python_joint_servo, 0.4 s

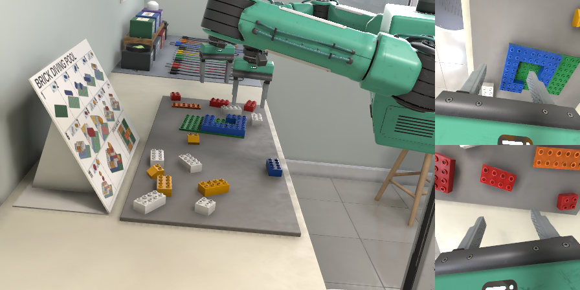R joints 93 54 -98 87 92 -84 -89, 643 -384 89, 0 0 -100, 85 53 0, 78. L joints 100 5 -101 100 -82 78 15, 468 -104 113, 1 0 -100, 98 20 1, 71. Torso joints 587. Base. Camera 239 1287 523, 20 -91 -37, -96 -25 10
right.servo_j([1.623, 0.950, -1.714, 1.525, 1.601, -1.473, -1.557])
right.gripper.move(0.078)
left.servo_j([1.747, 0.080, -1.757, 1.744, -1.439, 1.370, 0.263])
left.gripper.move(0.071)
torso.move(0.587)
base.move(0.000, 0.000, 0.000)

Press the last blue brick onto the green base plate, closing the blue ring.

right.servo_j([1.622, 0.950, -1.714, 1.523, 1.601, -1.471, -1.559])
left.servo_j([1.769, 0.320, -1.826, 2.106, -1.508, 1.314, 0.427])
left.gripper.move(0.046)
